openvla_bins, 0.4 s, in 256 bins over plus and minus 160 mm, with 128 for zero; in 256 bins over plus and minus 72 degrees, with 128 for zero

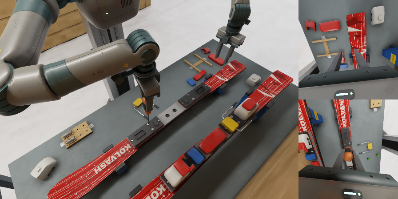R -7 19 632, 4 58 82, -38 -75 55, 29. L 413 -234 953, 4 58 81, 62 62 -47, 50. Base. Camera 801, -4 -58 -81

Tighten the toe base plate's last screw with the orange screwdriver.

132 131 123 124 79 59 0 128 128 128 128 128 128 99 128 128 128
